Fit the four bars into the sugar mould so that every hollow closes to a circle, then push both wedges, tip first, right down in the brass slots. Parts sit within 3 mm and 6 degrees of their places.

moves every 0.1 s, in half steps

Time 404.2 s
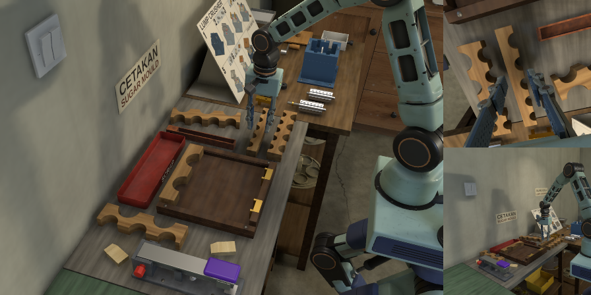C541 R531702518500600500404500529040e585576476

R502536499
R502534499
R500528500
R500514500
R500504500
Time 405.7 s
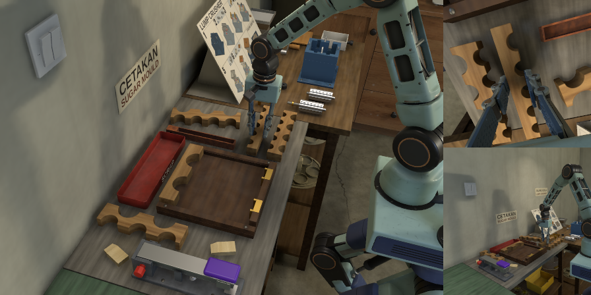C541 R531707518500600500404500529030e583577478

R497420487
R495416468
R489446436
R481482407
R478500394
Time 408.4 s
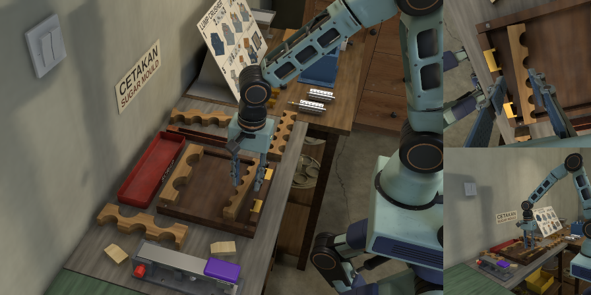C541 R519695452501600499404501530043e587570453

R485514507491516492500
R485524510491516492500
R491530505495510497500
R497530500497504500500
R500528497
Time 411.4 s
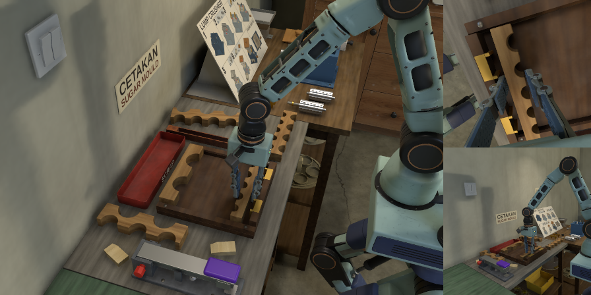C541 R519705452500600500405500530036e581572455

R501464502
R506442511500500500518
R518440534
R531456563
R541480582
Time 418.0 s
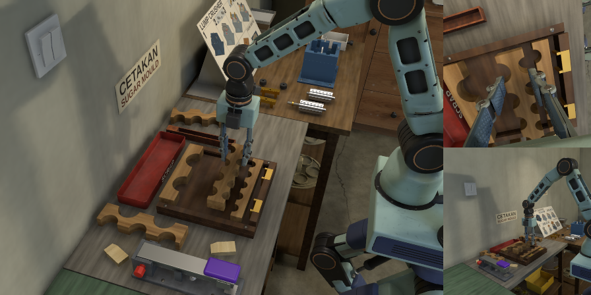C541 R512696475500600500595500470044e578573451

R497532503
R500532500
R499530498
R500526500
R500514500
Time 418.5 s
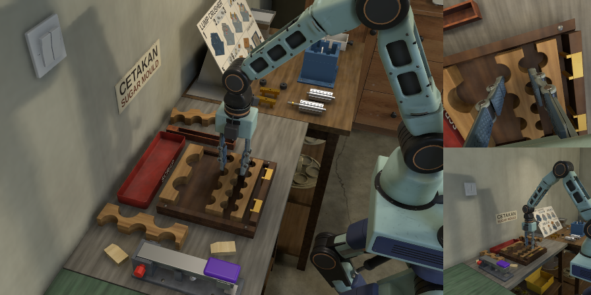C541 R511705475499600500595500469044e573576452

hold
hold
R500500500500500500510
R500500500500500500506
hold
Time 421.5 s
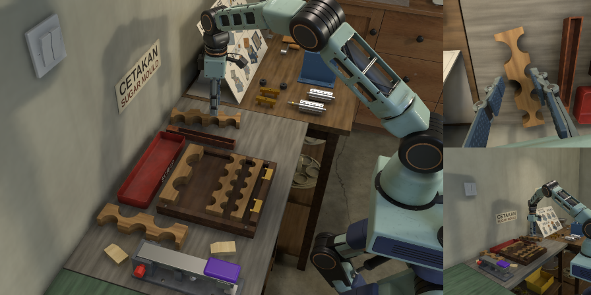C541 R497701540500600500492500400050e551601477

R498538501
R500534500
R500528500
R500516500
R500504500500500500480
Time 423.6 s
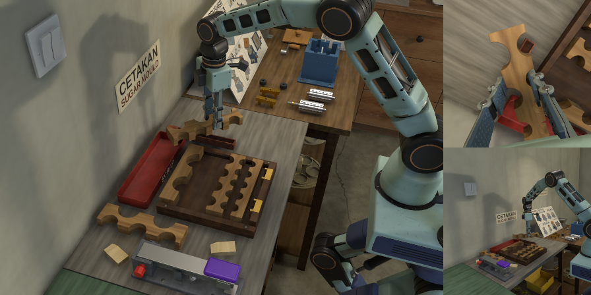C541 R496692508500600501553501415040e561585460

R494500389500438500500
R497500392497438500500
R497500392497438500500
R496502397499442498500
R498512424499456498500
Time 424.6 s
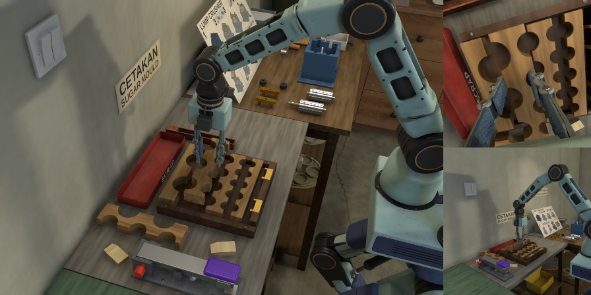C541 R495695472499600500596501471040e567579450

R501520502
R503540500499502498500
R506546498
R512538496
R522524492
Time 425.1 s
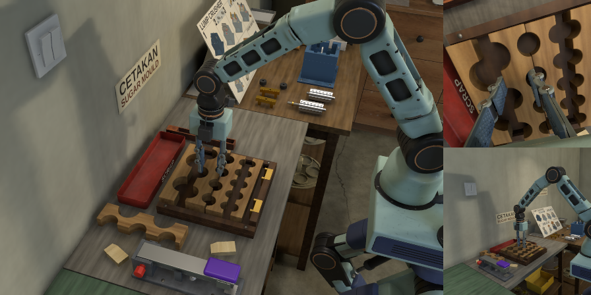C541 R496704472500600500595500469040e564582450

R528508490
R531500490
R531500490
R518500493
hold
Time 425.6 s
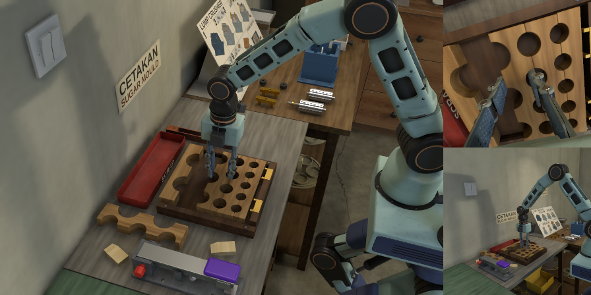C541 R503706469500600500595500469040e568579449

hold
R500500500500500500510
R500500500500500500507
hold
hold
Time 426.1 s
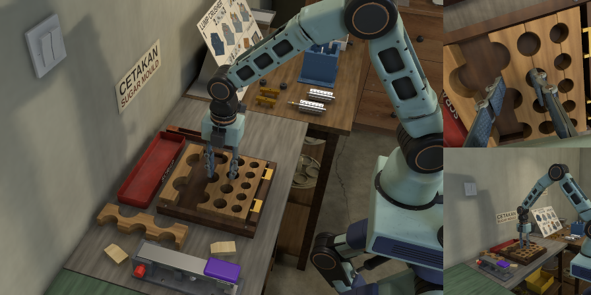C541 R503706469500600500595500469047e568579449

R500498500
R501478502
R499454498
R486440486500492500500
R469440468500482500494
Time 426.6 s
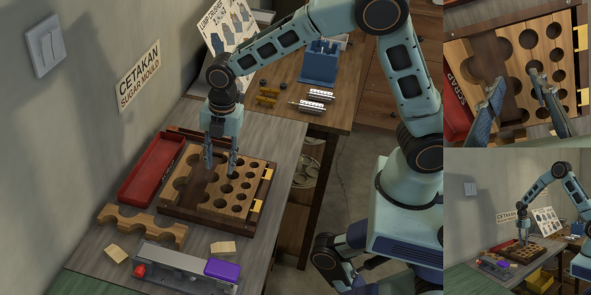C541 R502697468500600500596500472047e572577448

R450466451500474500500
R437492438500466500500
R432506432500462500500
R433506431500462500500
R432506432500462500500
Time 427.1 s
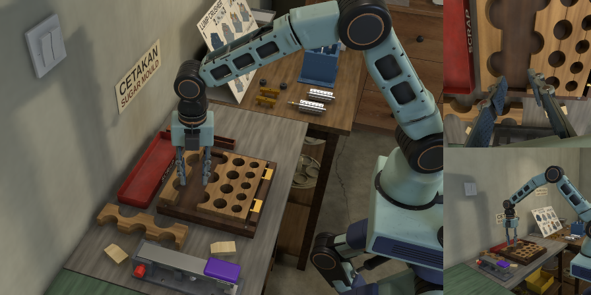C541 R484693450500600500600500507041e563582444

R430506430500462500500
R430504430498462501500
R432504432498464501500
R433504434498464501500
R437508438500466503500
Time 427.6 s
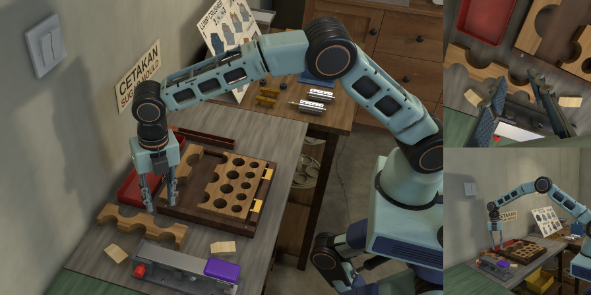C541 R465695431501600500591499541041e549595439

R453514455500476503500
R473522473498486501500
R490516490498494501500
hold
hold
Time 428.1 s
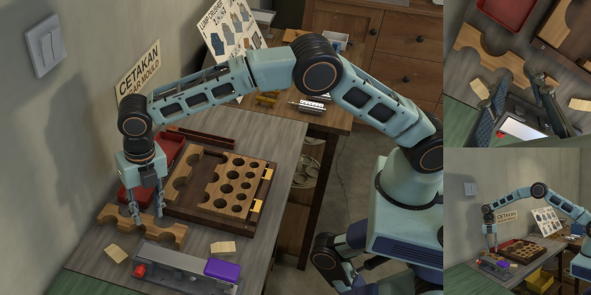C541 R460698425500600500587500550041e544602437

R500500500500500500500
hold
R500508500
R503524500
R503536500
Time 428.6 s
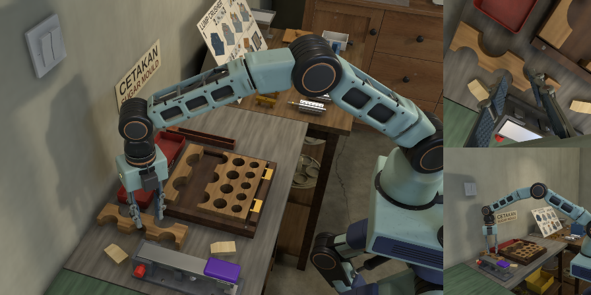C541 R460702425500600500587500550041e543603436

R500540500
R500536500
R500532500
R500522500
hold
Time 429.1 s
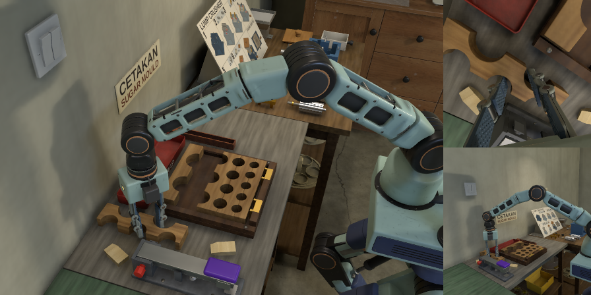C541 R460710425500600500587500550041e541606436

R500502500500498500480
hold
hold
hold
hold
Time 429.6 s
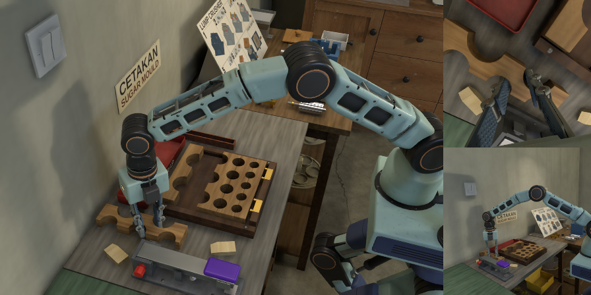C541 R460710425500600500586500551032e541606436

hold
R500484500
R500456500
R505428506501494502500
R512412518501484502500
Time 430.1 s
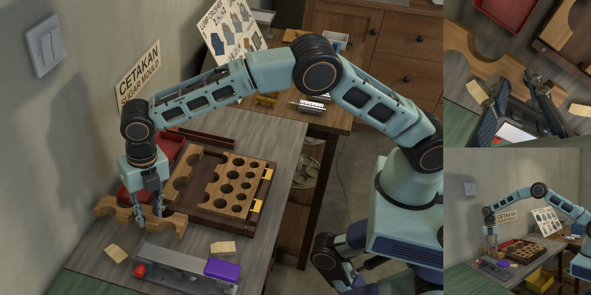C541 R461699426500600500584500554032e544602437

R525428537500466500500
R540464558500444497500e534456547
R548494569500432497500
R549500573500428500500
R551500575500426500500
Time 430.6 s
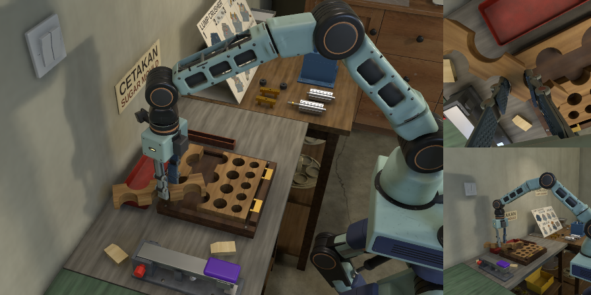C541 R472692443499600500542501591032e554590448

R551498575502426499500
R549500573502428499500
R551500572502428499500
R551500575502428499500
R549500573500428497500
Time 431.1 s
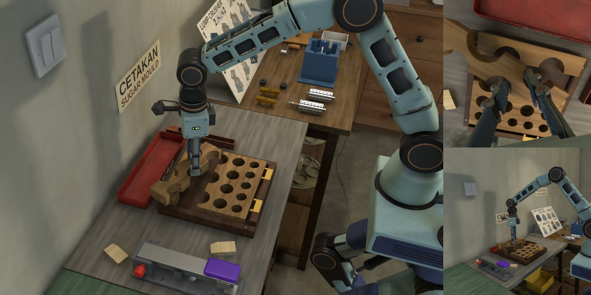C541 R486692464500600500473500596032e565582461

R541506560500440497500
R527518540500460500500
R514522520500478500500
hold
hold
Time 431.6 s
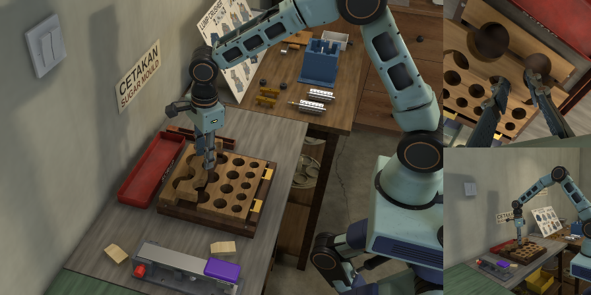C541 R492695472500600500449500586032e568581466

hold
hold
R500508500500502500500
R499520498
R499526498
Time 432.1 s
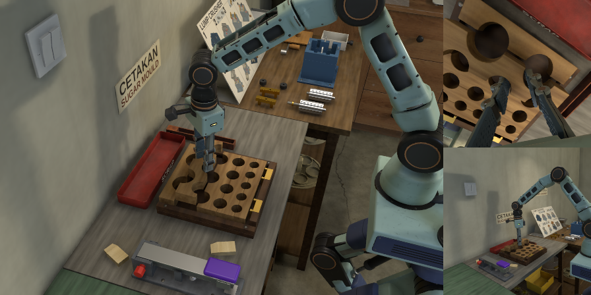C541 R491698471500600500449500586032e567582466

R500526500
R500528500
R500526500
R498522501
R497516503
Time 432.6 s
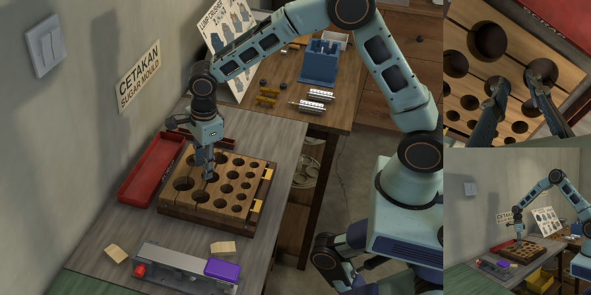C541 R491705472500600500450500586032e564585467

hold
R500500500
hold
R500500500
R500500500500500500510
R500500500500500500506
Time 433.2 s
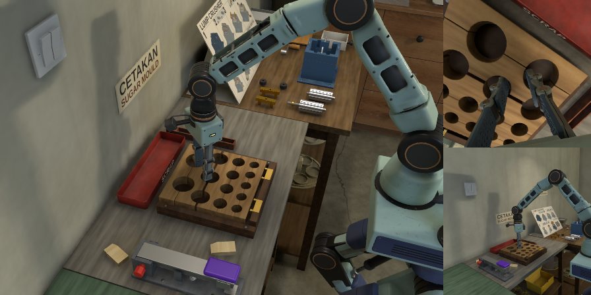C541 R491706472500600500449500586038e563585468

hold
hold
R500496500
R500474500
R502448496501502502500
R508438475502506509500
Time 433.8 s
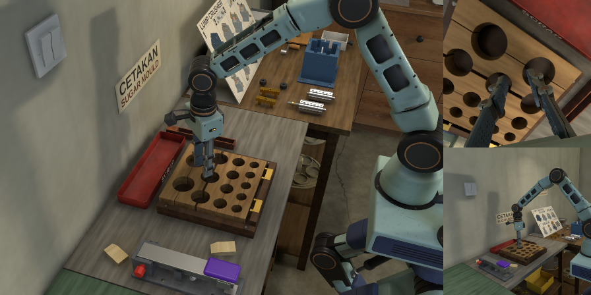C541 R491700472499600500450500587038e566583466

R516446450501512514500
R524470429502516522500
R530496416502520527500
R532506409500522528500
R530506411498520530500
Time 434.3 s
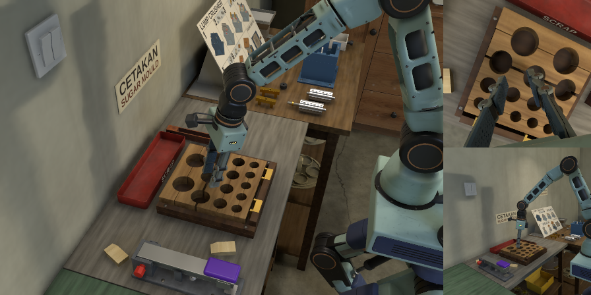C541 R498693452478598504466489593038e583571453

R530506413497520528500
R530506416497520528500
R524504429496516524500
R519504441495512519500
R517504448495512517500
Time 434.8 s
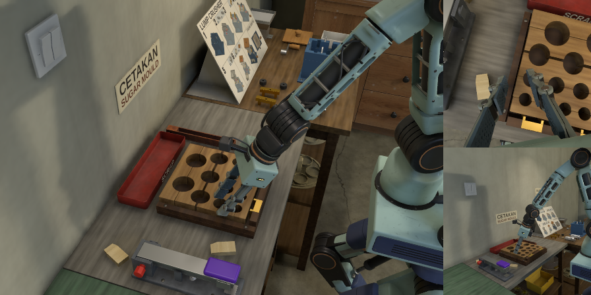C541 R505695432456590507484485598038e594567442

R517504448495512517500
R517502448495512517500
R518504446494512518500
R517504448495512519500
R511516457494508515500
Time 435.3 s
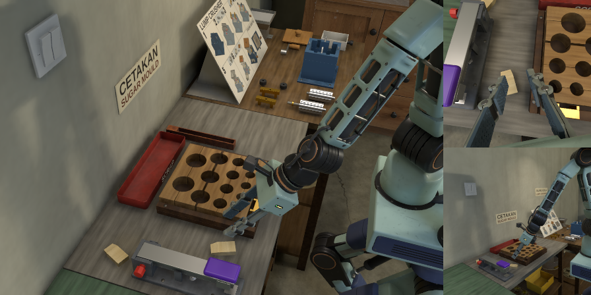C541 R511696418443582509497487599038e597567434

R507526471496506511500
R504522486
hold
hold
hold
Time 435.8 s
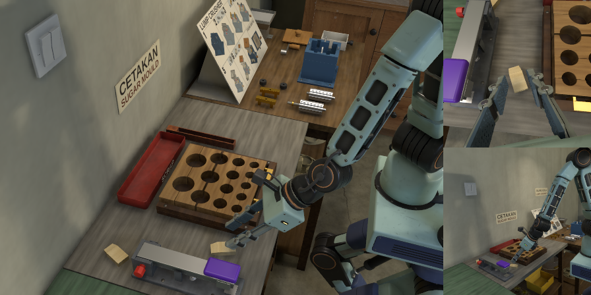C541 R512700414439579510501488599038e593569430

R500516500
R504530502497498500500
R504536502
R503534503e472514479
R501532502e472516479
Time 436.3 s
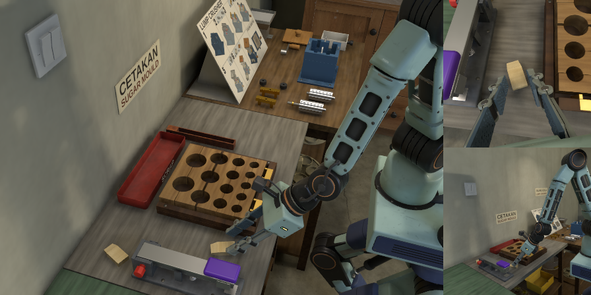C541 R512707414440579508500490599038e587572426

R500524500
R500512500
R500504500500500500482
R500500500
hold
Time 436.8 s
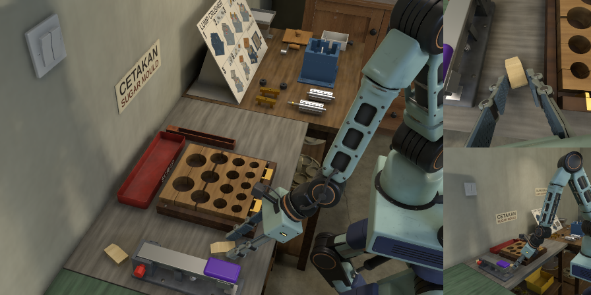C541 R513710414440579508500489599032e584573425

hold
hold
hold
R500496500
R500472500
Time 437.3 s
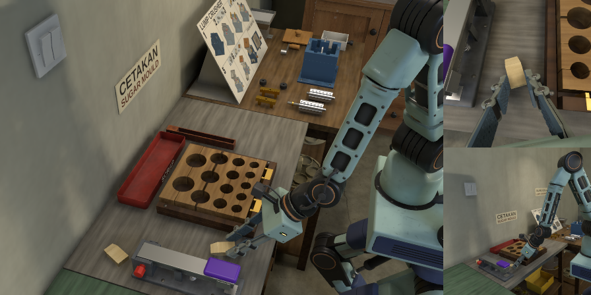C541 R513710414440579508500489599030e584573425

R501446502
R504432507502502496500
R502430512501502492500
R504440517498502488500
R507466525496502483500
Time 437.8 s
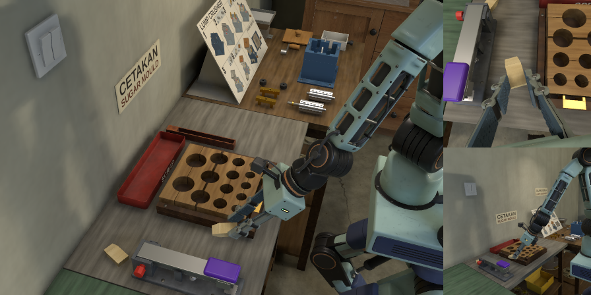C541 R513693416444582508500490600030e601566436

R508486529497504477500
R507494531495504475500
R511496532496504473500
R513496541493504467500
R515496547491506458500e471504516
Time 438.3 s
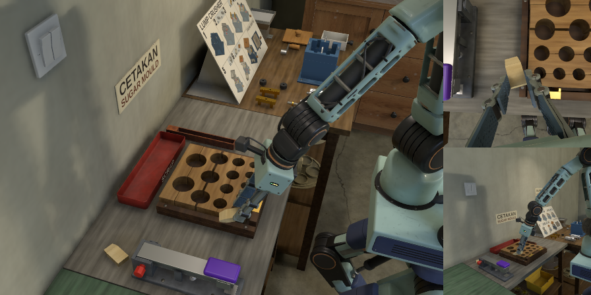C541 R515690426466594506503495600030e602566441

R517496553491508451500
R518496560491508448500
R519494564491508445500
R520492569493510444500
R520492569494510443500
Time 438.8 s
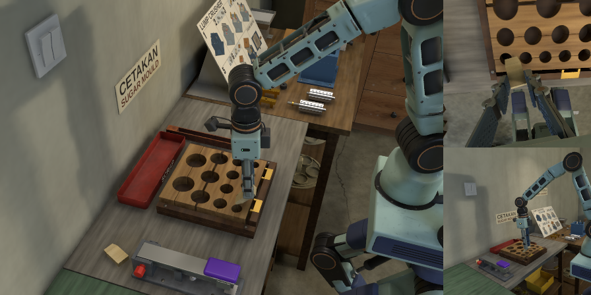C541 R520688442515599498510501599030e584571445

R518494570497510443500
R518494570497510443500
R520492572498508440500
R520492572499508442500
R518492570502508442500
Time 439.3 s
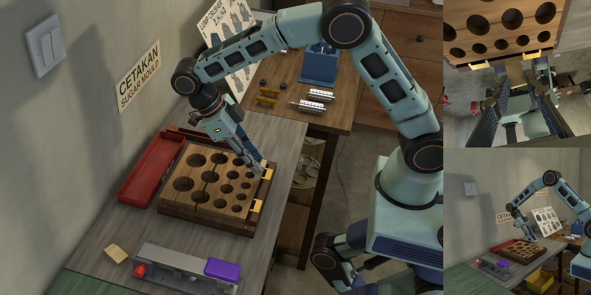C541 R524686459559580491517498598030e556588453

R516504557502504452500
R509522534502502470500
R506524513503500487500
hold
R501502502
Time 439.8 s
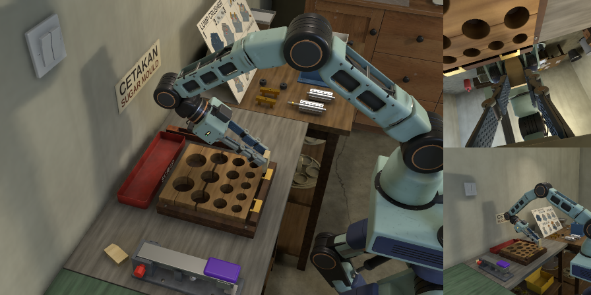C541 R527689470580559489519492598030e544602458

hold
R500500500
R500502500498500501500
R496508501497502503500
R496510501497502503500
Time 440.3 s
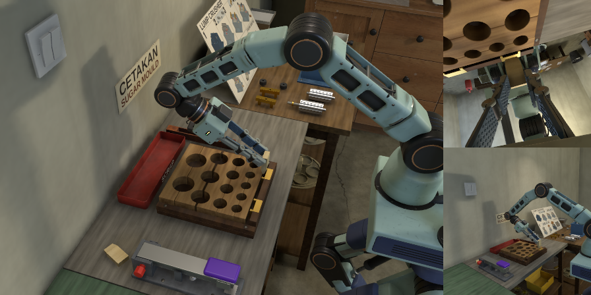C541 R526689470579560488520493598030e544602458

R498512501
R501512502
R500512500
R498510501
R497510500
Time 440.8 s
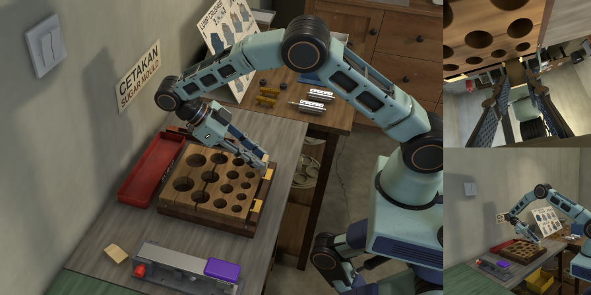C541 R526692470579561488520494598030e543603459

R498512501
R498512501
R498512501
R497512500
R497512500
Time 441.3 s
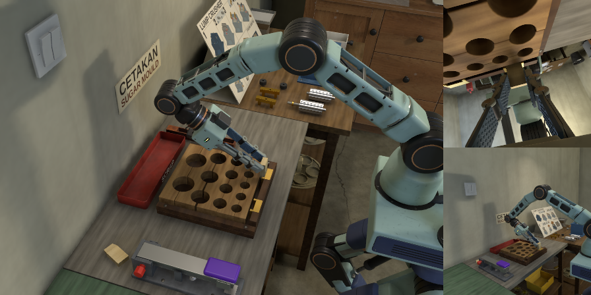C541 R526696470579561488520494598030e542605459

R500512500
R500514500
R500512500
R500512500
R500512500
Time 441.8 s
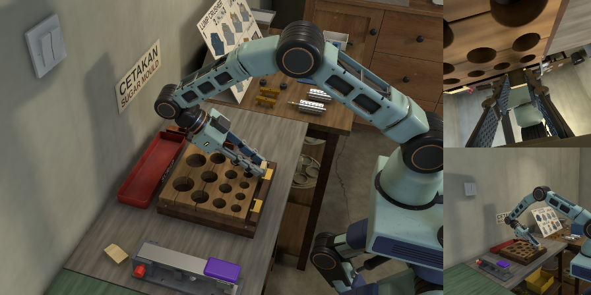C541 R526699470579561488520494598029e541607459

hold
hold
R500500500
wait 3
R500500500500500500513
hold
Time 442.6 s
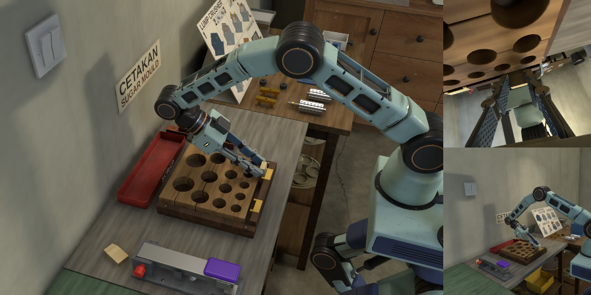C541 R526699470579561488520494598031e541607459

hold
hold
hold
R500480500
R500454500
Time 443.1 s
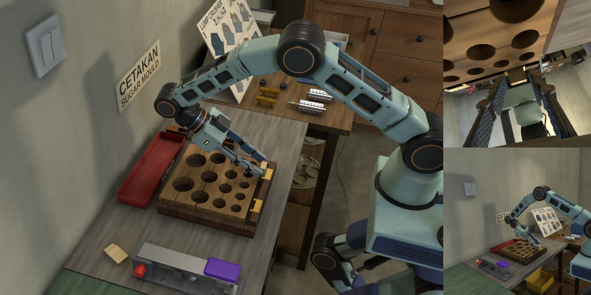C541 R526698470579560488520494598043e542606459

R491434492504500507500
R476424481509502514500
R453442461517508527500
R429480444524512539500
R414500433528514547500
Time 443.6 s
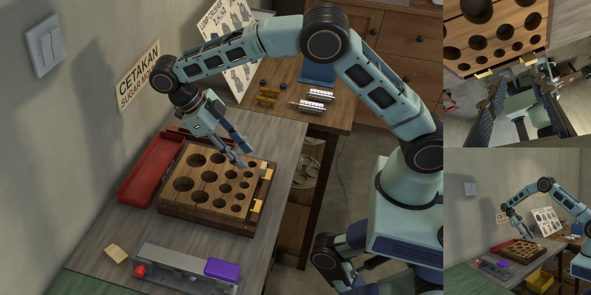C541 R515683462564576493527487595043e550594452

R410504431526516548500
R412502433523518551500
R410504431522518552500
R412506433518516547500
R410510431515516544500
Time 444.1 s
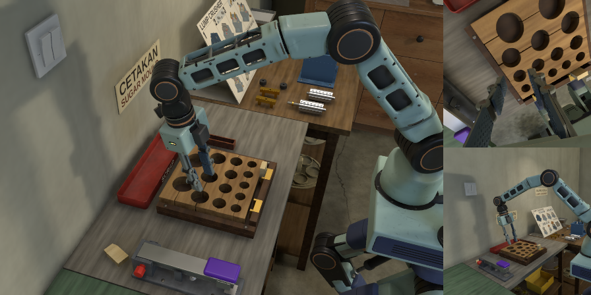C541 R489684441520598506551484585043e558587439

R413514434512514537500
R414518433510512531500
R413524434506510526500
R414528433505506522500
R417528436505506519500
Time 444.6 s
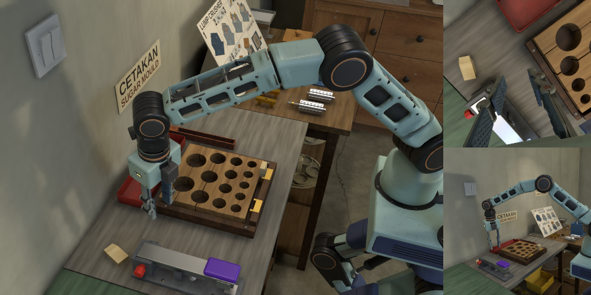C541 R467689425497599513561492579043e553593428

R416528435505506519500
R414530436504506520500
R418530438502506519500
R437534451503504516500
R462540472
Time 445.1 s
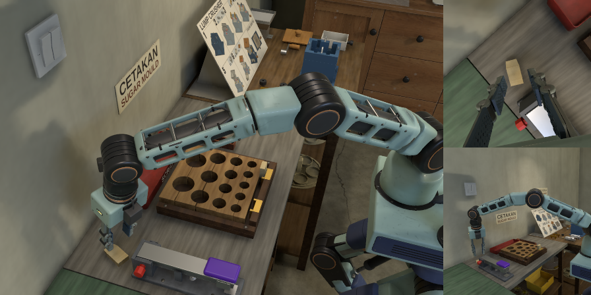C541 R445698407482597517567499575043e542612417

R481530490501500504500
hold
R500502500
hold
hold
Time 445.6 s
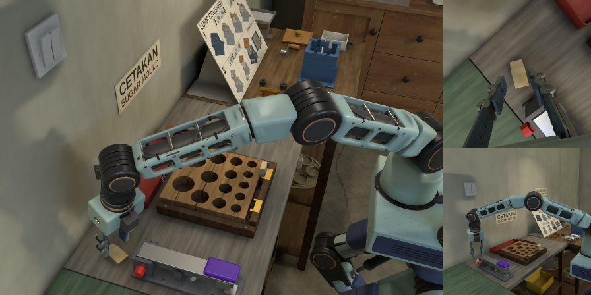C541 R444701406481597517567500575043e541615416

R501512502
R503526503
R501536502
R501536502
R501532502
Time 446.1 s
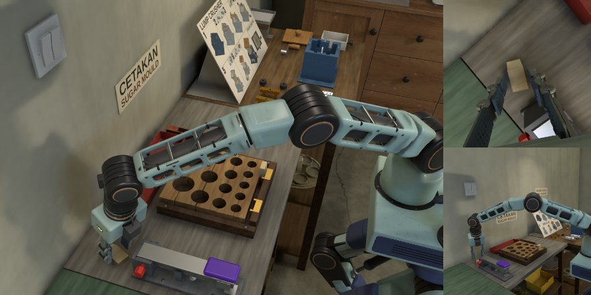C541 R445709407481597517566500575043e540617416

R500524500
R500516500
hold
hold
R500500500500500500478
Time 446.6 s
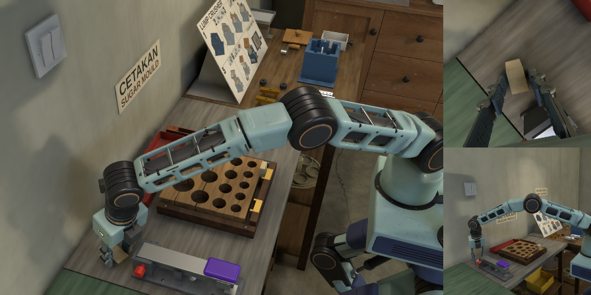C541 R445711407481597517566500575043e540618415

hold
hold
hold
hold
hold
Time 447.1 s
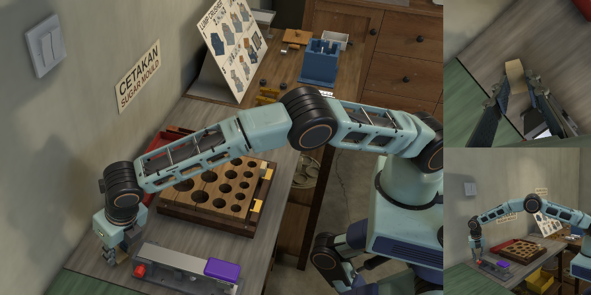C541 R445711407481597517566500575029e540618415

R500492500
R500468500
R500442500
R500416500
R506410508500502500500
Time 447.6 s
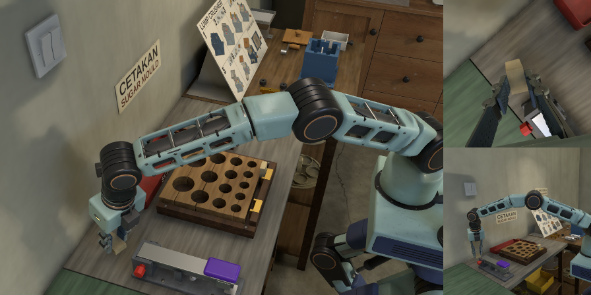C541 R444697407481597517567500575029e541614416

R529426526500506500500
R551454546500510500500
R566484559499514498500
R574504569500516497500
R575510570502516499500
